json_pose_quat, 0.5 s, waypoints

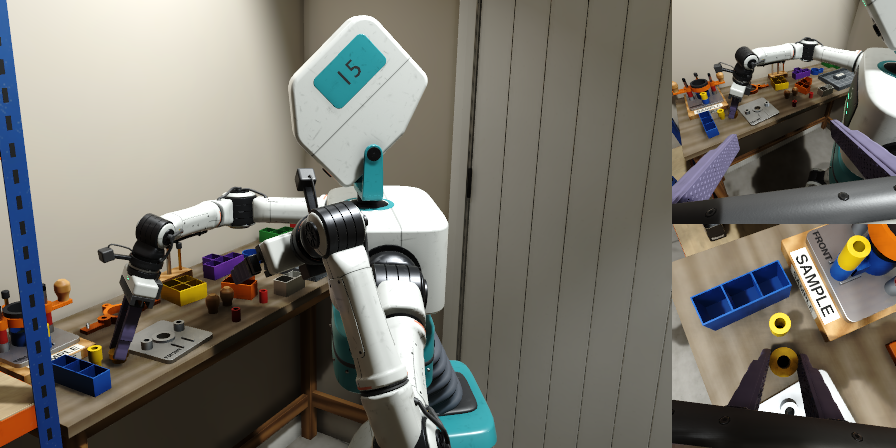R 578 -37 868, 33 13 -94, 38 -92 0, 38. L 237 232 1148, 32 -83 -46, -89 -43 16, 128. Base. Camera 199 1270 1515, -5 -96 -28, -100 5 0
{"right": {"position": [0.578, -0.037, 0.868], "rotation": [0.033, -0.965, -0.192, -0.177], "gripper": 0.038}, "left": {"position": [0.237, 0.232, 1.148], "rotation": [0.333, 0.746, -0.418, 0.398], "gripper": 0.128}, "base": [0.000, 0.000, 0.000]}

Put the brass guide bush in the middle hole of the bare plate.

{"right": {"position": [0.577, -0.038, 0.901], "rotation": [0.034, -0.965, -0.193, -0.177], "gripper": 0.000}}
